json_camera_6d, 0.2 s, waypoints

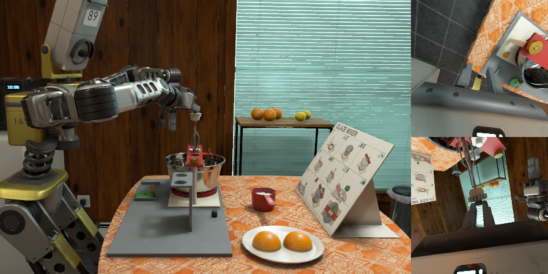R -40 -96 1292, 51 19 84, -84 -10 53, 14. L -139 -41 1569, -1 98 19, 27 18 -94, 32. Base. Camera 1227, 1 -98 -19
{"right": {"position": [-0.040, -0.096, 1.292], "rotation": [-0.190, 0.976, -0.110, -0.840, -0.104, 0.532], "gripper": 0.014}, "left": {"position": [-0.139, -0.041, 1.569], "rotation": [0.962, -0.038, 0.271, 0.274, 0.182, -0.945], "gripper": 0.032}, "base": [0.000, 0.000, 0.000]}

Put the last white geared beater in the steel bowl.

{"right": {"position": [-0.040, -0.084, 1.293], "rotation": [-0.198, 0.975, -0.100, -0.840, -0.116, 0.529], "gripper": 0.000}, "left": {"position": [-0.139, -0.041, 1.569], "rotation": [0.962, -0.038, 0.271, 0.273, 0.182, -0.944], "gripper": 0.032}, "base": [0.000, 0.000, 0.000]}
